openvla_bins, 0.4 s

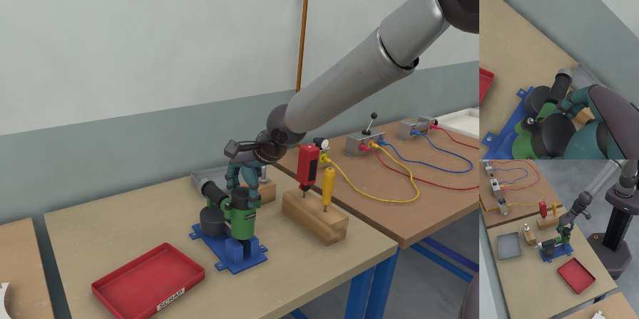R 8 83 827, -2 90 43, -54 -38 75, 50, tips 15 14 125, 24 78 125, 6 79 125, -10 40 61, -21 40 55. Camera 1455, 2 -91 -42

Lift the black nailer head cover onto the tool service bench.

128 128 128 128 128 128 93 128 123 130 128 131 129 128 130 128 128 128 126 127 128 126
